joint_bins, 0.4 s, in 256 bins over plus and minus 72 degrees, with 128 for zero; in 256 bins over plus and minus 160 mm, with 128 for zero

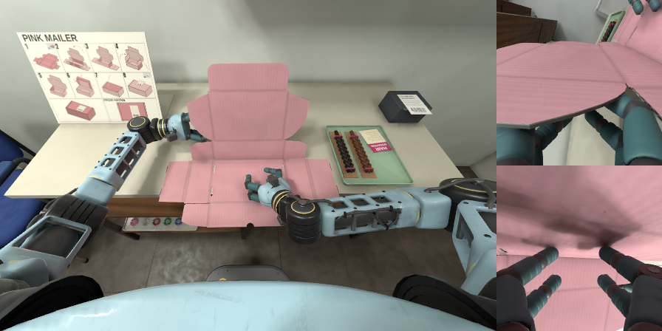R joints 56 46 -101 137 -7 -72 -6, 399 -36 790, 75 34 -57, -41 91 0, 43, tips 19 -30 131, 19 29 131, -19 30 131, -19 -30 131. L joints 37 30 -31 62 132 -74 -71, 564 115 863, 12 -99 1, -38 -5 -92, 13, tips 19 14 130, 19 -15 131, -19 -15 131, -19 15 131. Torso joints 593. Base. Head 0 56. Camera 121 0 1281, 56 0 -83, 0 -100 0

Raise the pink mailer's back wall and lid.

128 128 128 128 128 128 128 106 128 128 128 128 128 128 128 128 128 128 128 128 120 132 133 143 122 122 100 36 128 129 129 128 128 128 128 128 128 128 128 128 128 128 128 128 128 128
